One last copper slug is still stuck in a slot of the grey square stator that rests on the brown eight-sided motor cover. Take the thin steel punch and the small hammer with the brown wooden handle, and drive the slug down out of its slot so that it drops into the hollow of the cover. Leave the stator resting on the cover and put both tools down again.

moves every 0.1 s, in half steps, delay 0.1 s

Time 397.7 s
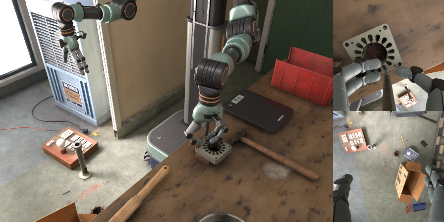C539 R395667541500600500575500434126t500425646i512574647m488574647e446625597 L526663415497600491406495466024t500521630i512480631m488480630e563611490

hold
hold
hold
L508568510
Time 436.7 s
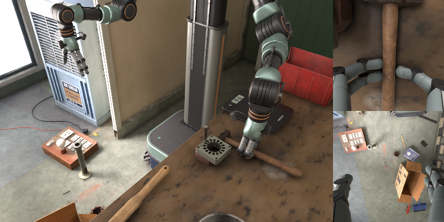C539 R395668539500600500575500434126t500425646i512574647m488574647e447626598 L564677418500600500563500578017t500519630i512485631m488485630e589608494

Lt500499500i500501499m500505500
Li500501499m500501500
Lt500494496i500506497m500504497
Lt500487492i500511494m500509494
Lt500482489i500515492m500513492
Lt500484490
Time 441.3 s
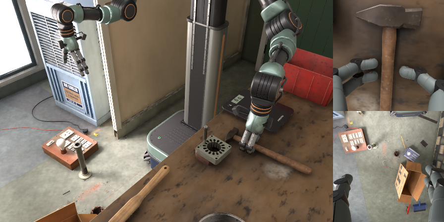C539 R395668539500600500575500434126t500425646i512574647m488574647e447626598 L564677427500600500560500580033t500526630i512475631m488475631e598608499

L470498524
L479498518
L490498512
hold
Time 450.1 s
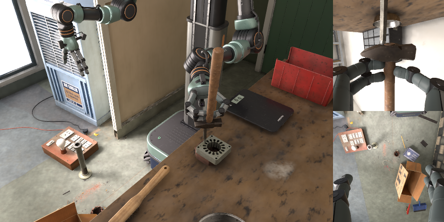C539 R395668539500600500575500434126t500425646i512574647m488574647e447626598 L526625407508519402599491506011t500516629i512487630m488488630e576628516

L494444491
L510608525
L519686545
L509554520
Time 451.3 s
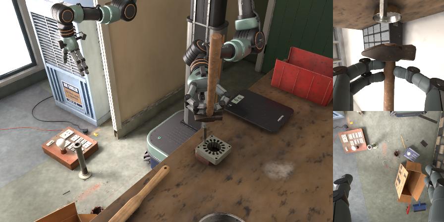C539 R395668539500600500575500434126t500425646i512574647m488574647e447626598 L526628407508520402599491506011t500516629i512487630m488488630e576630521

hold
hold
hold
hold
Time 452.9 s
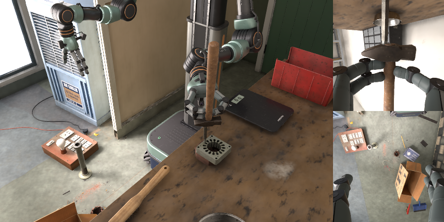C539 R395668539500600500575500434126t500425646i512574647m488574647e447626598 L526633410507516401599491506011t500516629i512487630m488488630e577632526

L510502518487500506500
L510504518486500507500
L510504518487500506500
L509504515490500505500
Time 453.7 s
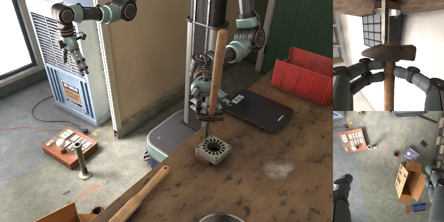C539 R395668539500600500575500434126t500425646i512574647m488574647e447626597 L529632416506501400600500506011t500516629i512487630m488488630e580633532

hold
hold
L502508501
L502512501
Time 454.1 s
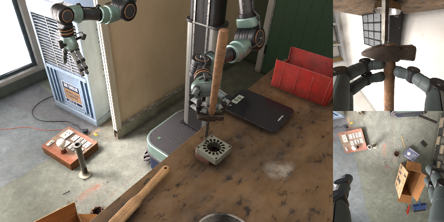C539 R395668539500600500575500434126t500425646i512574647m488574647e447626597 L529632416506500400600500506011t500516629i512487630m488488630e580633533

L502516501
L502520501
L503524499
L504528498
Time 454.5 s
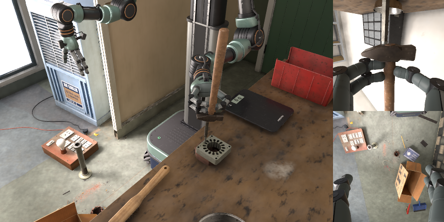C539 R395668540500600500575500434126t500425646i512574647m488574647e446625597 L529632417506499400600500506011t500516629i512487630m488488630e580633533

L504530498t500484489i500514492m500513492
L506532499
hold
hold
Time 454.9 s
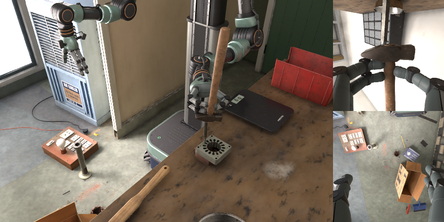C539 R395668540500600500575500434126t500425646i512574647m488574647e446625597 L528632417506498400600501506011t500516629i512487630m488488630e579633533

L508536498
L509540497
L512546496
L512550496
L512554496
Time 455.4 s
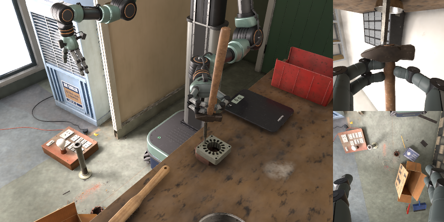C539 R395668540500600500575500434126t500425646i512574647m488574647e446625597 L528632416506497400600501505011t500516629i512487630m488488630e579633532

L513556494
L513560494
L513562494
hold
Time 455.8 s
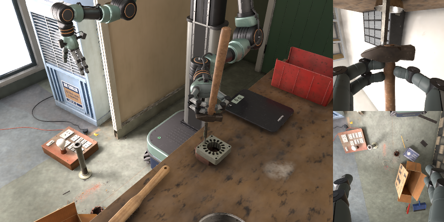C539 R395668541500600500575500434126t500425646i512574647m488574647e447625597 L529633416505496400600502505011t500516629i512487630m488488630e579633532

hold
hold
L512562493
L512564493
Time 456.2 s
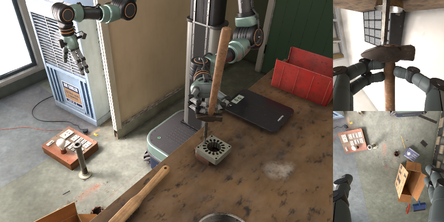C539 R395668541500600500575500434126t500425646i512574647m488574647e447625597 L529633416505496400600502505011t500516629i512487630m488488630e579633532

hold
L512566493
hold
hold
L513568494
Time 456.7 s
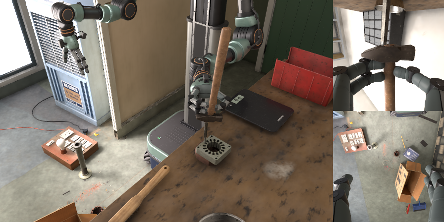C539 R395668541500600500575500434126t500425646i512574647m488574647e447625597 L529633416505496400600502505011t500516629i512487630m488488630e579633532

hold
hold
hold
hold
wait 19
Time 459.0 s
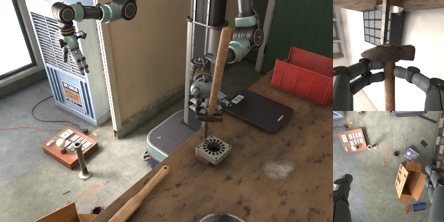C539 R395667541500600500575500434126t500425646i512574647m488574647e447625597 L529633416505496400600502505011t500516629i512487630m488488630e579633532

L513570494
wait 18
L512570496
hold
hold
hold
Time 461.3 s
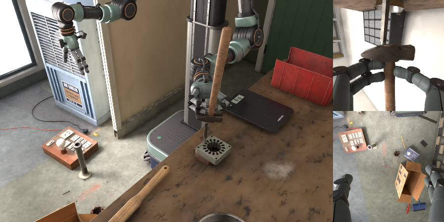C539 R395667541500600500575500434126t500425646i512574647m488574647e447625597 L529633416505496400600502505011t500516629i512487630m488488630e579633532

hold
hold
hold
hold
hold
L513572494
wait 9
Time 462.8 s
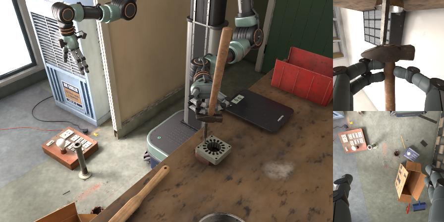C539 R395667541500600500575500434126t500425646i512574647m488574647e447625597 L529633416505496400600503505011t500516629i512487630m488488630e579633532

hold
hold
hold
hold
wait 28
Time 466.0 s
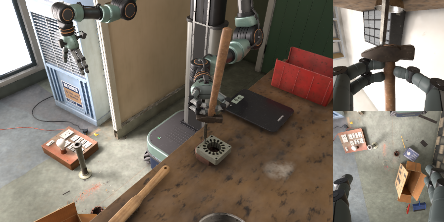C539 R395667541500600500575500434126t500425646i512574647m488574647e447625597 L529633416505496400600503505011t500516629i512487630m488488630e579633532

hold
L511568498
hold
hold
hold
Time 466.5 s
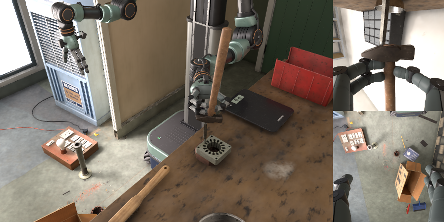C539 R395667541500600500575500434126t500425646i512574647m488574647e447625597 L529633416505496400600503505011t500516629i512487630m488488630e579633532

hold
hold
hold
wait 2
L513568494
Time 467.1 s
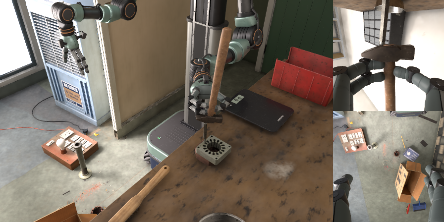C539 R395667541500600500575500434126t500425646i512574647m488574647e447625597 L529633416505496400600503505011t500516629i512487630m488488630e579633532

hold
hold
hold
hold
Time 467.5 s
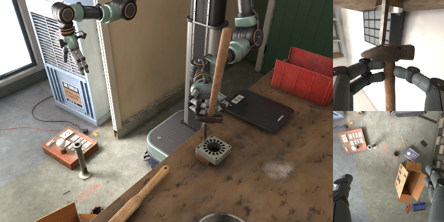C539 R395667541500600500575500434126t500425646i512574647m488574647e447625597 L529633416505496400600503505011t500516629i512487630m488488630e579633532

L512568496
hold
hold
hold
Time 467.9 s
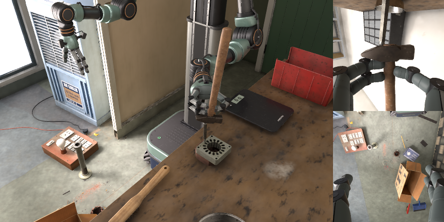C539 R395667541500600500575500434126t500425646i512574647m488574647e447625597 L529633416505496400600503505011t500516629i512487631m488488630e579633532

hold
hold
hold
hold
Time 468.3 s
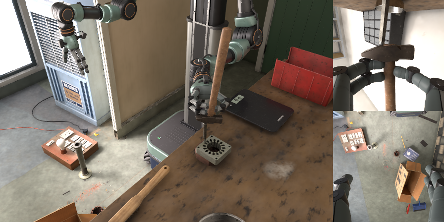C539 R395667541500600500575500434126t500425646i512574647m488574647e447625597 L529633416505496400600503505011t500516629i512487631m488488630e579633532

L512568496
hold
hold
hold
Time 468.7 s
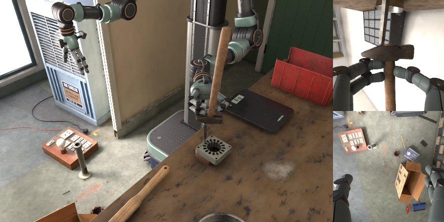C539 R395667541500600500575500434126t500425646i512574647m488574647e447625597 L529634416505495400600503505011t500516629i512487631m488488629e579633532

hold
hold
hold
hold
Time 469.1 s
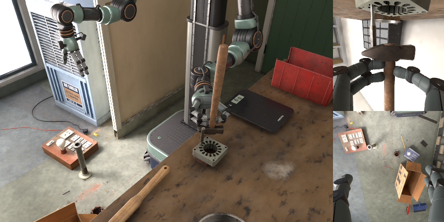C539 R395668538500600501575500434126t500425646i512574647m488574647e446626597 L530643414506501400600500506011t500516629i512487631m488488630e579634534

hold
L501494506
hold
L501494498
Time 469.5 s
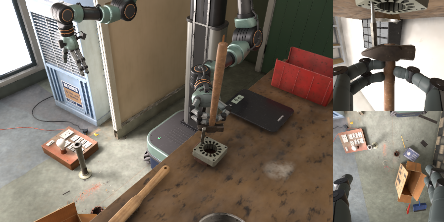C539 R395668540500600500575500434126t500425646i512574647m488574647e447626598 L530642416506500400600500506011t500516629i512487631m488488630e579633534

L500482500
L500466504
L501454506
L498448499
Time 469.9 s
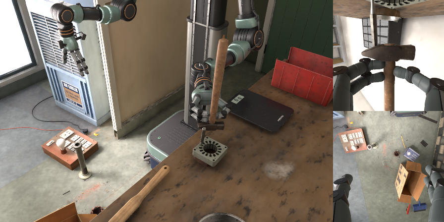C539 R395668539500600500575500434126t500425646i512574647m488574647e447626597 L530638415506500400600500506011t500516629i512487631m488488630e579633533

L493454488i500513492
L488466478
L485482471
L484494473
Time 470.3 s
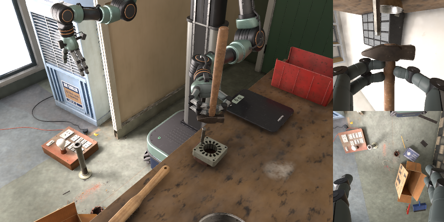C539 R395668539500600500575500434126t500425646i512574647m488574647e447626597 L528630411506500400600500506011t500516629i512487631m488488630e578632528

L487498480
L493498488
hold
hold
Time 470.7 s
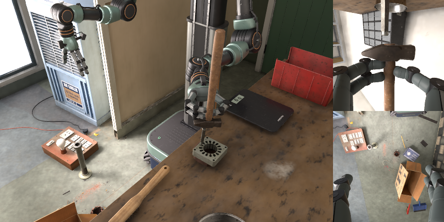C539 R395668539500600500575500434126t500425646i512574647m488574647e447626598 L526630408506500400600500506011t500516629i512487631m488488630e576632526

hold
L496498507506500494500
L492500509513500491500
L491502506514500493500i500513493
L494504501512500493500
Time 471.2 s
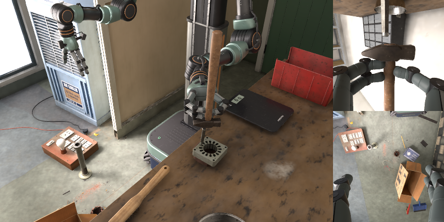C539 R395668539500600500575500434126t500425646i512574647m488574647e447626598 L525631408506505400600496506011t500516629i512487631m488488630e575632526

L497506501508500495500
L502508501
L502506504
L502504504
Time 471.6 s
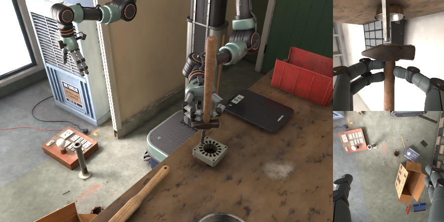C539 R395668539500600500575500434126t500425646i512574647m488574647e447626598 L525633408507510401600493506011t500516629i512487631m488488630e574632525

L500502507
L499502509
L498502511m500514491
L498502511
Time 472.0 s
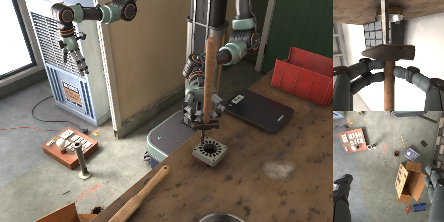C539 R395668539500600500575500434126t500425646i512574647m488574647e447626598 L524633409506509401600493506011t500516629i512487631m488488630e574632526

L501502510
L501502510
L501500510
L501500510
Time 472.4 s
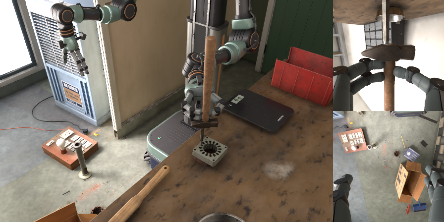C539 R395668539500600500575500434126t500425646i512574647m488574647e447626597 L524633410506510401600493506011t500516629i512487631m488488630e574633528

L500500512
L500502512
L501500510i500512494
L499500509
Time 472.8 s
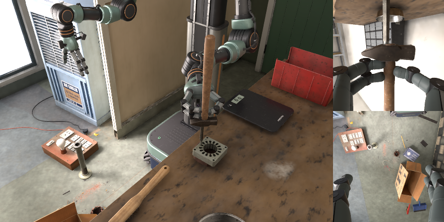C539 R395668539500600500575500434126t500425646i512574647m488574647e447626597 L524633412507510401600493506011t500516629i512487631m488488630e574633529

hold
L501500503
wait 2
L502504501
L503506502
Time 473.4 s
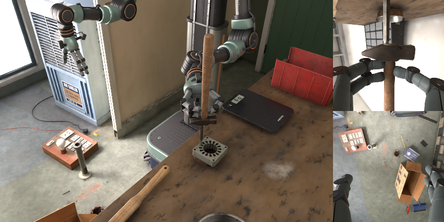C539 R395668539500600500575500434126t500425646i512574647m488574647e447626597 L524633413507510401600493506011t500516629i512487631m488488630e574633530

L504510500
L504516500
L506520499
L506524499
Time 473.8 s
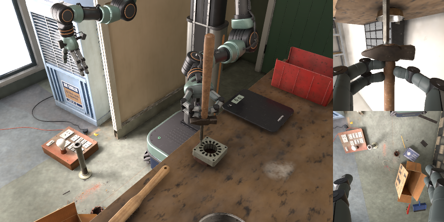C539 R395668540500600500575500434126t500425646i512574647m488574647e447625597 L524633413506509401600493506011t500516629i512487631m488488630e574633530

L507528497
L508530498i500514491m500513493
L508534498
L508536498
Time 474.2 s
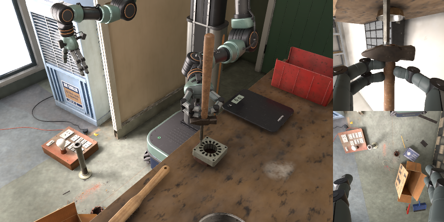C539 R395668540500600500575500434126t500425646i512574647m488574647e446625597 L524634413506508401600493506011t500516629i512487631m488488630e574633529

hold
hold
L509540497
L511544498
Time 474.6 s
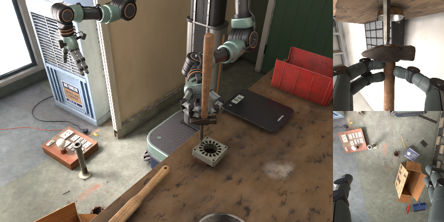C539 R395668540500600500575500434126t500425646i512574647m488574647e446625597 L524634413506508400600494505011t500516629i512487630m488488630e574633529

L513548499
L513552499
L514556497
L515560495
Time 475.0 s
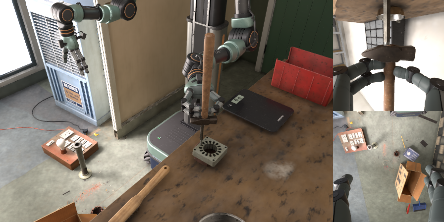C539 R395668540500600500575500434126t500425646i512574647m488574647e446625597 L524634413506507400600494505011t500516629i512487630m488488630e574633529

L515562495
L513564494
hold
L515566495
hold
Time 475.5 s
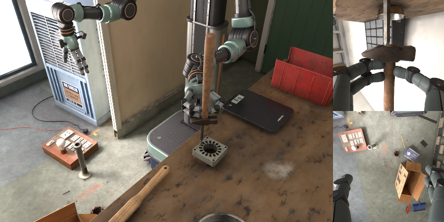C539 R395668541500600500575500434126t500425646i512574647m488574647e447625597 L524634413505506400600495505011t500516629i512487630m488488630e574633529

hold
L512566496
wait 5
L515568495
hold
hold
hold
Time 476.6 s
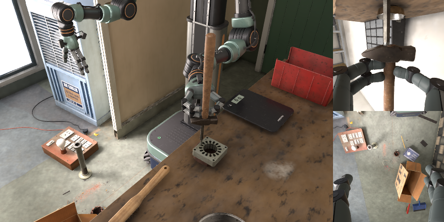C539 R395667541500600500575500434126t500425646i512574647m488574647e447625597 L524634413505506400600495505011t500516629i512487630m488488630e574633529

hold
hold
hold
L515570495
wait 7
L514566497508498495500
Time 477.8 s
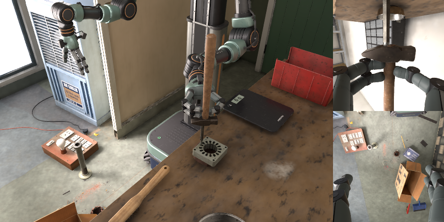C539 R395667541500600500575500434126t500425646i512574647m488574647e447625597 L524634413505506400600495505011t500516629i512487630m488488630e575633529

hold
L510546499
hold
hold
